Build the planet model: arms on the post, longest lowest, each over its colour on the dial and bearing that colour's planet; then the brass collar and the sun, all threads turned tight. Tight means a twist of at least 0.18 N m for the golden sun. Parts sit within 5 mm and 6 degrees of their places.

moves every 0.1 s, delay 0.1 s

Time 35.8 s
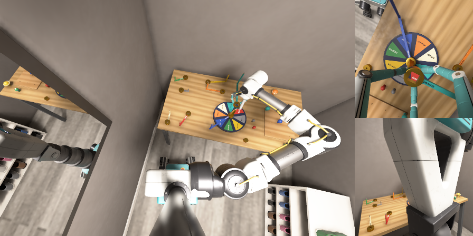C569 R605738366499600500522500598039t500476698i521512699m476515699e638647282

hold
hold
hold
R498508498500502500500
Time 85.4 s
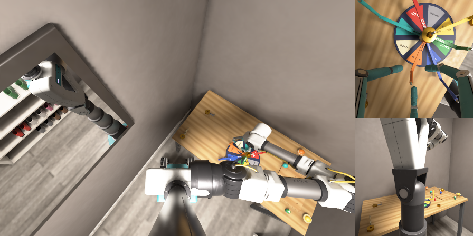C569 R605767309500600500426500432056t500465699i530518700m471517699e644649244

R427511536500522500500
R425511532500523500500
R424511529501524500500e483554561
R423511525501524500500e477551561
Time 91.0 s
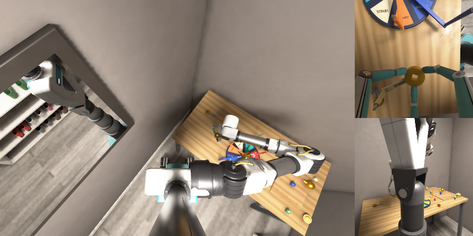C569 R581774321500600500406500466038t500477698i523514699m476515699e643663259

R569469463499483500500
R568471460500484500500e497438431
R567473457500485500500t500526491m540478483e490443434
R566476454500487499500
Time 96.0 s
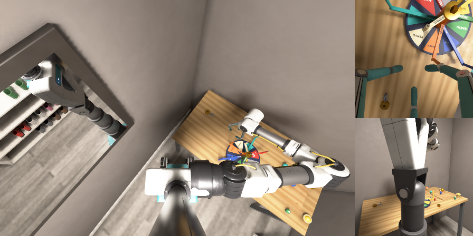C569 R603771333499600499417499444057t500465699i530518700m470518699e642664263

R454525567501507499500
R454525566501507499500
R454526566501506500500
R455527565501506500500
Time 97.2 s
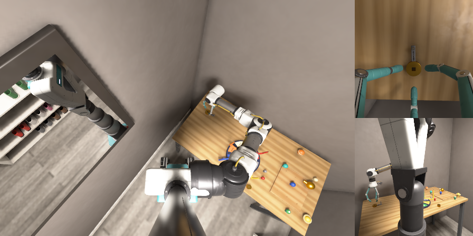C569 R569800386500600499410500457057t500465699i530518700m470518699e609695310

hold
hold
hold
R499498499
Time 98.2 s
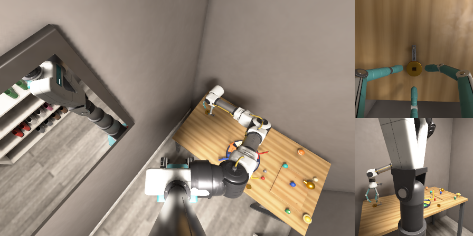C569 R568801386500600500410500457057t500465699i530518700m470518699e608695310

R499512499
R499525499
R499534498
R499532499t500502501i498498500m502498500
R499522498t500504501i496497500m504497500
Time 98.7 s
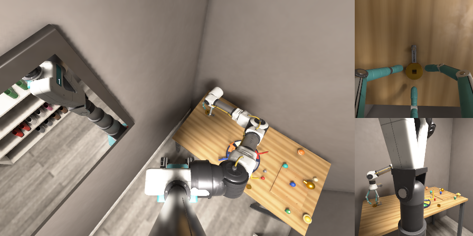C569 R568807386500600500410500457057t500465699i530518700m470518699e606698310

R499511498t500505500i496497500
Rt500506500i495497500m504498500
Rt500506500i495497500m504498500
R500499499t500505500i495497500m504498500
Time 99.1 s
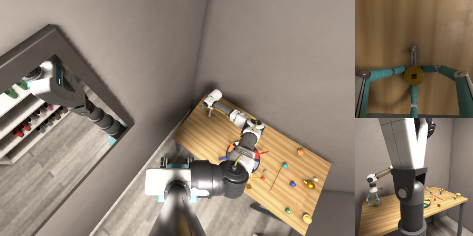C569 R568813386500600500410500457046t500471700i525514700m474515699e603701310

Rt500505498i494496498m506497498
Rt500516495i479488493m520488494
Rt500527490i466481485m534480486
Rt500530489i462478482m538478483
R499496499
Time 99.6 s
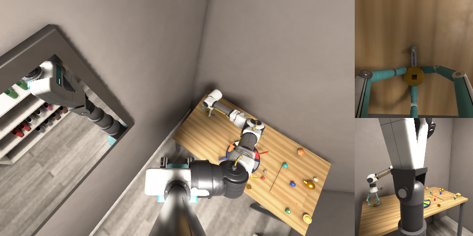C569 R568813386500600500410500457039t500476698i522513699m476514699e603701310

R500487498t500527491
R502476494m538478483
R511463480i462478483
R521456464500501500500
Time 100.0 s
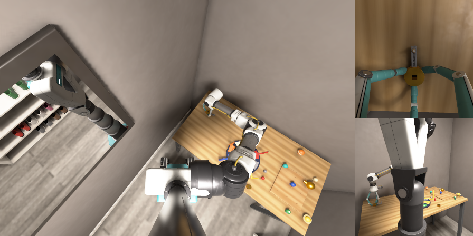C569 R570808384500600500410500457039t500476698i522513699m476514699e608698308

R532452450
R536454441e556464451
R539457437e553461447
R539460435499501501500
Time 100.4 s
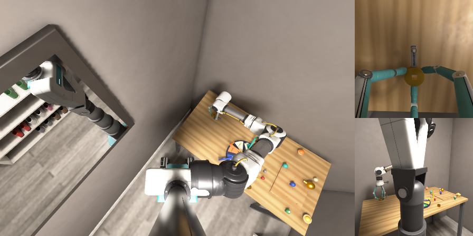C569 R579795370501600501409501458039t500476698i522513699m476514699e621690298

R539462434
R539462434
R540463434499501500500
R540463434
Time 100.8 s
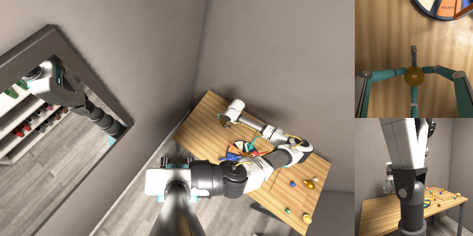C569 R594781346500600500409500459039t500476698i522513699m476514699e639673273

R540465434499501500500
R540465434500502500500
R541466433
R541467432
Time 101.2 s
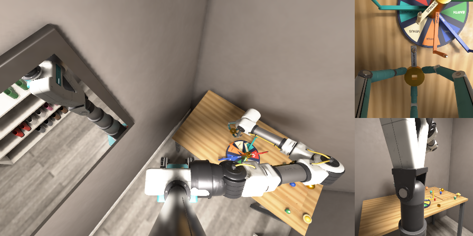C569 R606771327500600500408500461039t500476698i522513699m476514699e644660256

R541469432499501500500e493442432
R541472432499501500500i461479483m539479483
R542478432
R540487434
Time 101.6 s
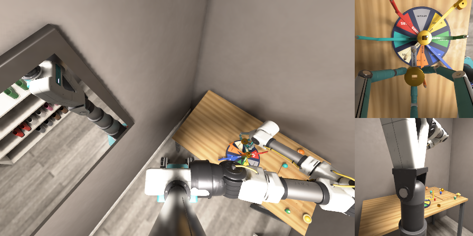C569 R620762305500600500408500462039t500476698i522513699m476514699e642640234

R531501448
R521512465e493488485
R511513482
R504508493
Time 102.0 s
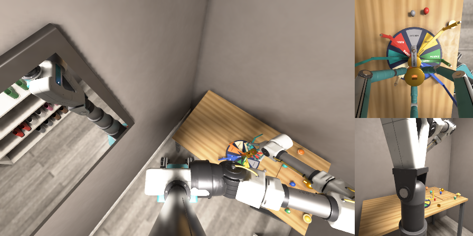C569 R631763289500600500407500462039t500476698i522514699m476514699e637628222

hold
hold
hold
hold
Rt500526492i461479482
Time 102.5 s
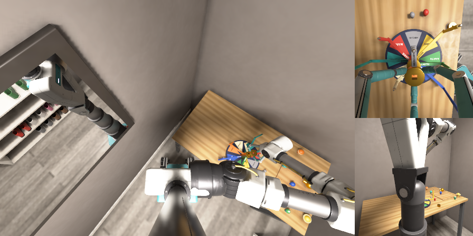C569 R631765288500600500407500462039t500476698i522514699m476514699e637628221

R499499500
R499499501
hold
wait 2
Rm540479482
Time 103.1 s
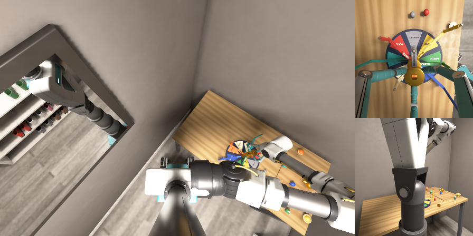C569 R631765288500600500407500462039t500476698i522513699m476515699e637628221

hold
R499500500500501500500
R499507500
R500516500
R500527499500501500500
R499535499t500525492i460480482
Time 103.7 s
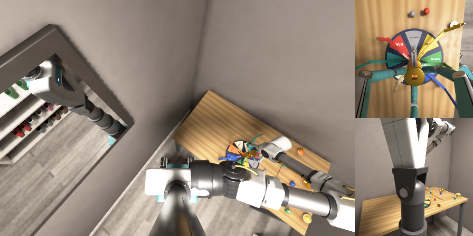C569 R632768289500600500407500463039t500476698i522513699m476515699e638630223

R499533499
R498527499
R499519500
R498513500
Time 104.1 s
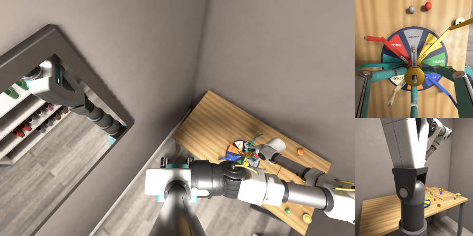C569 R632780288499600500407499463039t500477698i522514699m476515699e641636229

R499507500
R499503500
R499501500
Rm539480483
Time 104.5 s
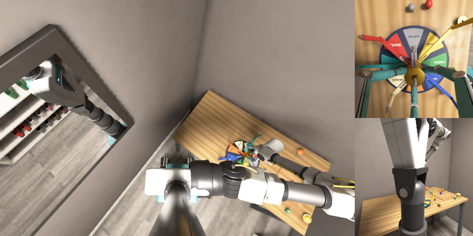C569 R632782288499600500407499463039t500477698i522514699m477515699e641637231

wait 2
R499499500t500513497i479490493m521490493
R499498500t500499500i500500501m500500501
R499497500i501500500m499500500
R499493500t500499500i501500500m499500500e499499495
R499481500t500498500i501500500m499500500e496493489
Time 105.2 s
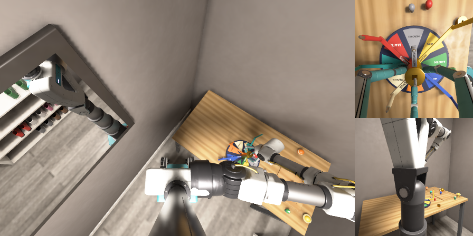C569 R632781288499600500407499463043t500475698i525515700m474516700e641637230

R504468499t500497500i501501500m499501500e493484482
R522461498500501499500t500493501i505503500m495503500e491478479
R544461497t500493501m496502500e490478481
R563472496500503500500e493485487
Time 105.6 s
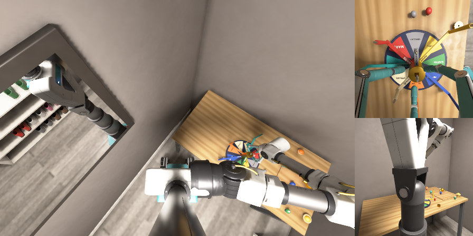C569 R639770288500600500407500464054t500468699i529518700m471518699e639631224

R575483495500504500500i501500500e498496497
R580494495500504500500t500499500e503507505
R581503496500504500500e507516512
R577516496500504500500
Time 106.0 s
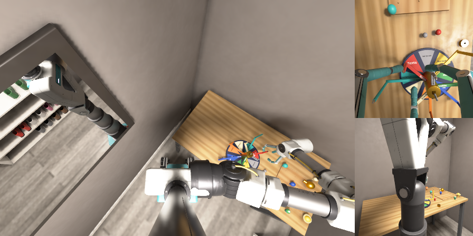C569 R661766287500600500405500468056t500466699i530518700m470518699e638629222

R571530496500504500500
R557547497
R542558498
R525556498
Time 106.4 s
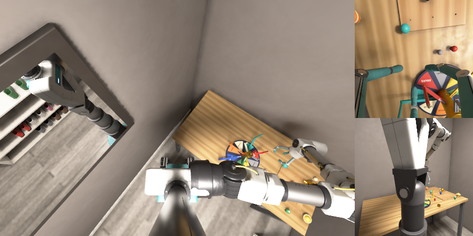C569 R683778286498600500404498471057t500466699i530518700m470518699e641638230

R512545498
R504527499500500498500
hold
hold
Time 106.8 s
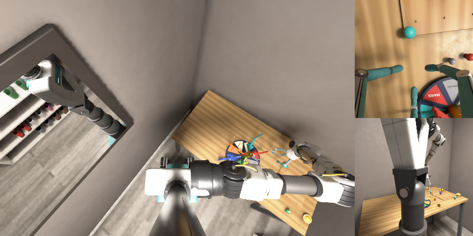C569 R688793285499600500404499471057t500466699i530518700m470518699e643649241

hold
hold
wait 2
R497498498
hold
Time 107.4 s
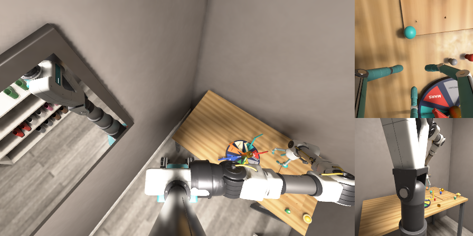C569 R688793285500600500404500471057t500466699i530518700m470518699e643649242

hold
hold
hold
B499497500
B495491500
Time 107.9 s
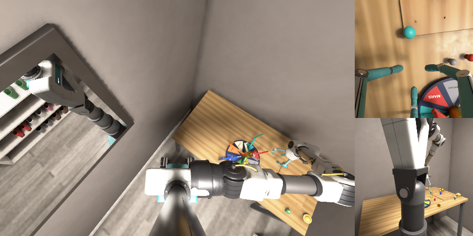C569 R688793285500600500404500472057t500466699i530518700m470518699e644649241

B490481500
B484472500
B480463499
B476456499
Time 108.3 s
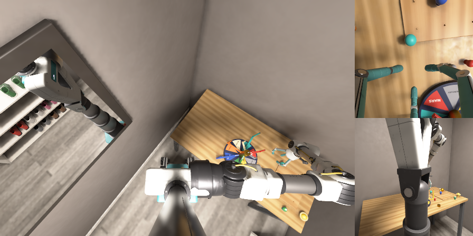C569 R691792284500600500404500472057t500466699i530518700m470518699e648650241

B473451499
B471449500
R499498498 B470448500
B471448499
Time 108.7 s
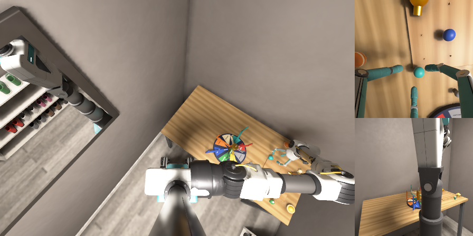C569 R689793285500600500404500472057t500466699i530518700m470518699e648650241

B472450499
B474454499
B477460499
B482467499
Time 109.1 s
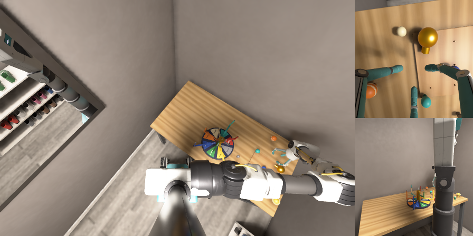C569 R687793285500600500404500471057t500466699i530518700m470518699e642649242

B486475500
B491484500
hold
R495496500
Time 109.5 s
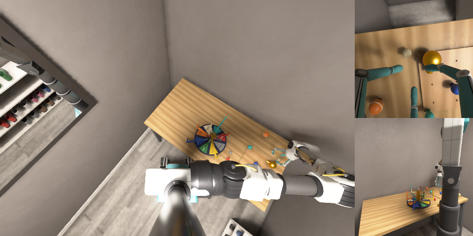C569 R685793285499600500404500471057t500466699i530518700m470518699e640648241

hold
hold
hold
hold
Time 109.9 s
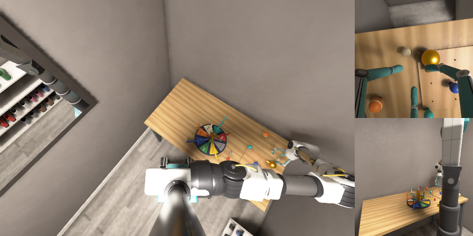C569 R687792285500600500404500471057t500466699i530518700m470518699e643648240

hold
hold
hold
hold
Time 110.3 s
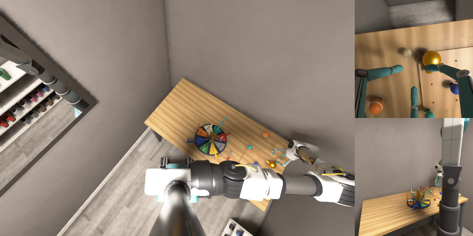C569 R688793285500600500404500471057t500466699i530518700m470518699e643649241

hold
R503492498t500504500i495497500m504497500
R511488497
R523493493t500504500i495497500m504497500
R531503491t500504500i496497500m504497500
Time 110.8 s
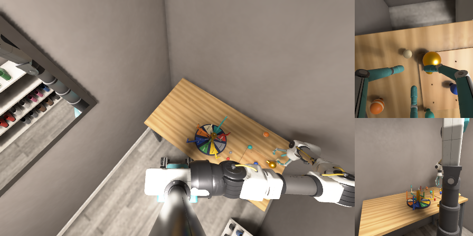C569 R689791284500600500404500472049t500469699i526516700m473516699e643649241

R526512493t500504500m504498500
R517515496i494497499m505497499
R506511499t500512497i483491495m516491495
R501505498t500501500i501501500m499500500
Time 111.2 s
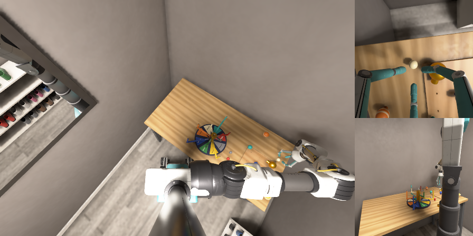C569 R698794282499600500404499472039t500473699i522512700m478513699e643654246

Rm495503502
hold
hold
hold
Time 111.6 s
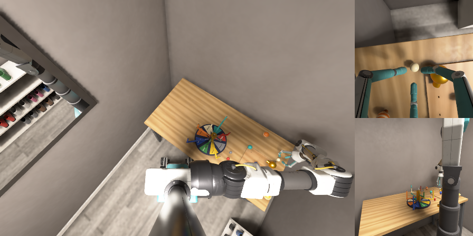C569 R699796282500600500404500472038t500475699i522513699m478512700e644655247

R498511498
R498524497
R498533497
R498532498
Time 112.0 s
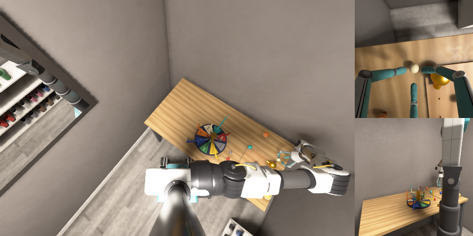C569 R699799282500600500404500472038t500475699i522513700m478513700e644658250

R498521499
Rt500502500i498498500m503498500
Rt500504500i496497500m505497500
Ri496497500
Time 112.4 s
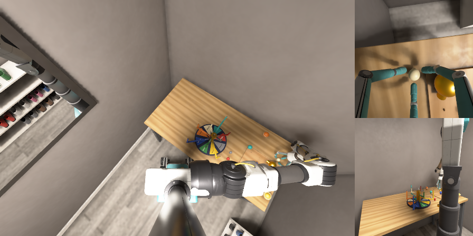C569 R699808281500600500404500471036t500476699i521512700m479512700e642665256

Rt500504500i496498500m505497500
Rt500504500i496498500m505497500
Rt500504500i496498500m505497500
Rt500504500i496498500m505497500
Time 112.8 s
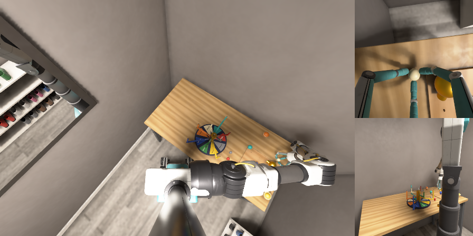C569 R699809281500600500404500471024t500481699i517510700m485508700e642665256

Rt500500501i499500500m501500500
Rt500505498i491495497m509495496
Rt500512495i483490493m518490492
R497496499t500518493i477487490m523487489
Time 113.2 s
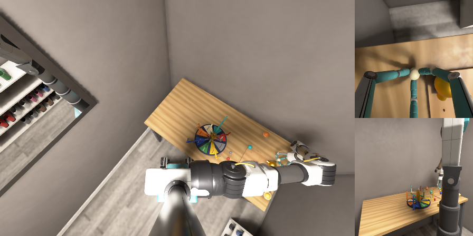C569 R699808281500600500404500471020t500483699i515508700m487507699e643665256

R495487500t500516494m522488490
R491476502t500515495i477487490
R475465509
R458458518
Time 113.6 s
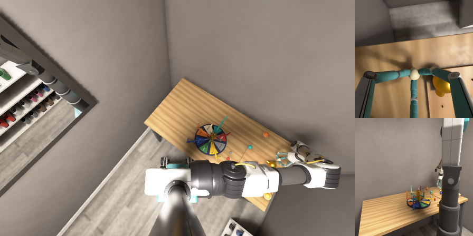C569 R697803282500600500404500472018t500485698i515508699m488507699e643659251

R442457526
R433459531
R429462533e498479477
R427464533e498485483
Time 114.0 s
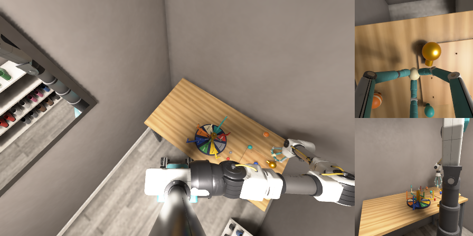C569 R677790291500600499404500471018t500485698i515508699m488507699e643647239

R427466534e498490488
R427468534e499495494
R426469533
R426469534
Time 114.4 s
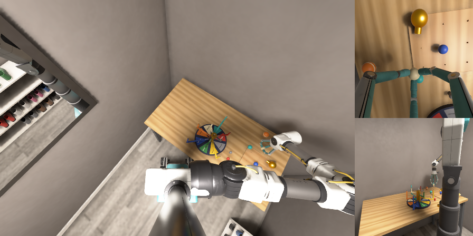C569 R654780303500600500404500471018t500485698i515508699m488507699e643644235

R426470533
R426471534
R426471534
R426471533
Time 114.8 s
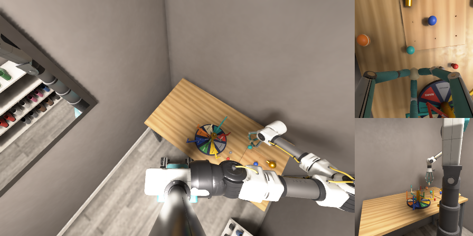C569 R630770314500600500404500472018t500485698i515508699m488507699e643646239

R426471533
R426472533
R425474533
R425475534
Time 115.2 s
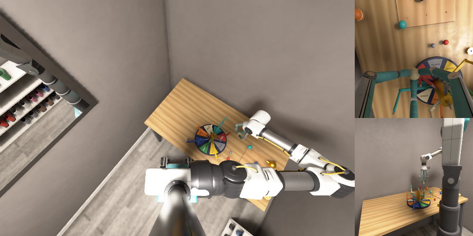C569 R609762324500600500404500472018t500485698i515508699m488507699e644651247

R425477534
R424480534
R424485534e483533565
R427492532e478530566
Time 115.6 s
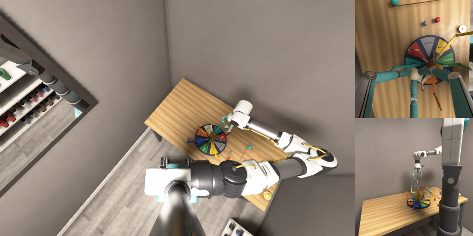C569 R581755337500600500404500472018t500485698i515508699m488507699e641665270

R443504525
R461514517
R480514508
hold
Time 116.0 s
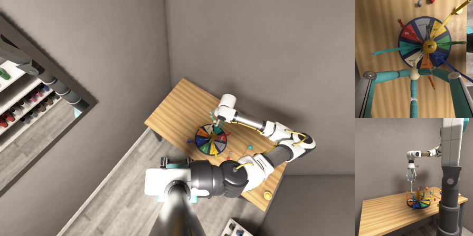C569 R566757344500600500404500472018t500485698i515508699m488507699e635672285

R497503499
hold
hold
hold
hold
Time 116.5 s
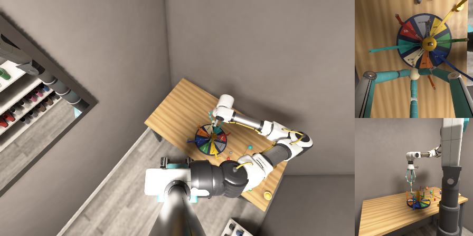C569 R566758344500600500404500472018t500485698i515508699m488507699e635673285

hold
R500499499
hold
hold
Rt500514496i476487490m522489491
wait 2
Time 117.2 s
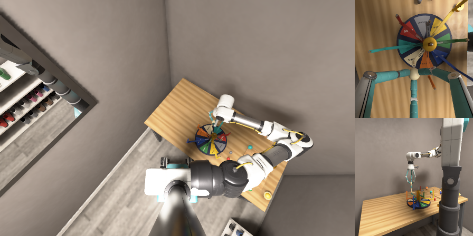C569 R566758344500600500404500472018t500484698i514508699m488507699e635673285

R499505498
R500511498
R500515498
R500514498
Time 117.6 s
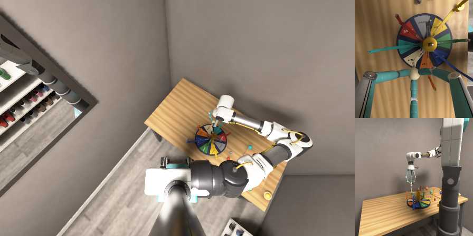C569 R566760344500600500404500472018t500484698i514508699m488507699e635674285

R499512498
R499509499
R499506499
R499505500
